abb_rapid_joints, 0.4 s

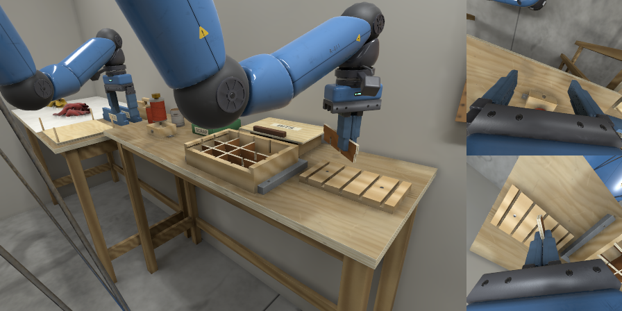R joints 22 16 93 0 -109 -61, 497 -381 966, 0 -1 -100, -63 78 -1, 5. L joints 18 11 104 0 -114 -18, 468 344 981, 0 0 -100, 0 100 0, 94. Torso joints 793. Base. Camera -67 -489 1172, 75 54 -38, 56 -83 -6
T_ROB_R: MoveAbsJ [21.5,16.1,93.5,-0.3,-109.4,-60.8], vmax, fine, tool0;
T_ROB_R: g_MoveTo 5.4;
T_ROB_L: MoveAbsJ [18.3,10.7,103.8,0.0,-114.5,-18.3], vmax, fine, tool0;
T_ROB_L: g_MoveTo 94.0;
Set_torso [792.5];
Set_base [0.0,0.0,0.0];

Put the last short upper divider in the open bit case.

T_ROB_R: MoveAbsJ [10.8,14.4,95.7,0.1,-110.0,-98.3], vmax, fine, tool0;
T_ROB_R: g_MoveTo 0.2;
Set_base [-0.2,0.2,0.0];
